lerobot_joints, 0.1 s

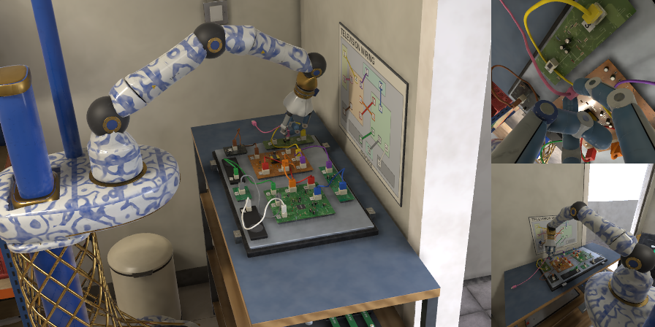R joints -8 56 -1 64 20 74 78, 591 149 99, -25 29 -92, 16 -93 -33, 18, tips 0 28 102, 12 2 148, -11 3 148. Torso joints 591. Base. Camera 104 -1693 1053, 16 86 -49, 97 -22 -6
{"j1.pos": -8.0, "j2.pos": 55.9, "j3.pos": -1.3, "j4.pos": 63.6, "j5.pos": 20.3, "j6.pos": 74.4, "j7.pos": 77.6, "grip.pos": 13, "thumb_x.pos": 0.0, "thumb_y.pos": 28.2, "thumb_z.pos": 101.5, "index_x.pos": 11.7, "index_y.pos": 2.1, "index_z.pos": 147.8, "middle_x.pos": -11.4, "middle_y.pos": 2.8, "middle_z.pos": 148.0, "t1.pos": 590.7, "forward.pos": 0.0, "left.pos": 0.0, "turn_left.pos": 0.0}

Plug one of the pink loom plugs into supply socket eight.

{"j1.pos": -6.8, "j2.pos": 53.8, "j3.pos": -0.8, "j4.pos": 67.9, "j5.pos": 21.8, "j6.pos": 71.3, "j7.pos": 76.6, "grip.pos": 2, "thumb_x.pos": 0.0, "thumb_y.pos": 28.1, "thumb_z.pos": 101.6, "index_x.pos": -1.1, "index_y.pos": 1.1, "index_z.pos": 142.6, "middle_x.pos": 1.6, "middle_y.pos": -0.1, "middle_z.pos": 141.9, "t1.pos": 590.7, "forward.pos": 0.0, "left.pos": 0.0, "turn_left.pos": 0.0}
